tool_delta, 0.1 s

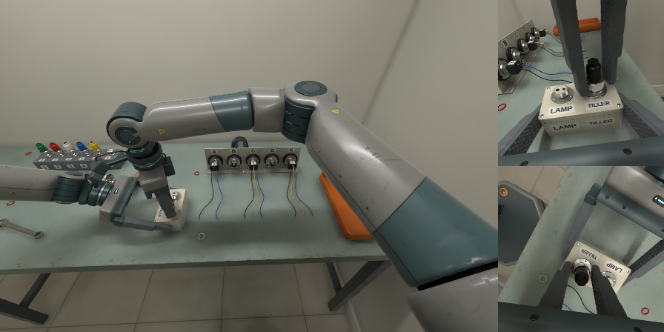R -222 448 332, 0 100 0, -43 0 90, 37. L -235 492 359, 88 47 8, 9 0 -100, 120. Base. Head -5 41. Camera 1320, 0 66 75, 100 0 0

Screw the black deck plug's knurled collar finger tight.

R500500500500500428500 L500500500500500500490 B500500500
